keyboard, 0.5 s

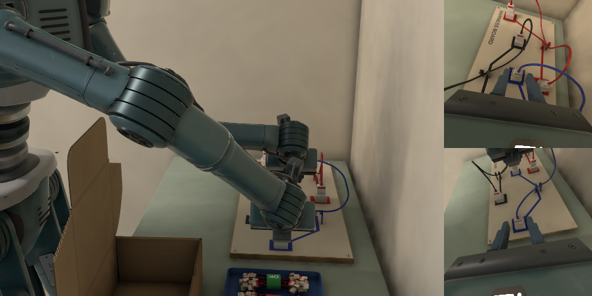R 114 480 998, 9 57 82, 99 -1 -11, 36. L 158 483 1259, 7 67 74, 100 1 -10, 35. Base. Camera 1335, 0 31 95, 100 0 0

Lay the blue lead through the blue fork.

R> a2 r94 s53 k10 e6 l2 z3 L> a21 r80 s11 k1 e1 z4
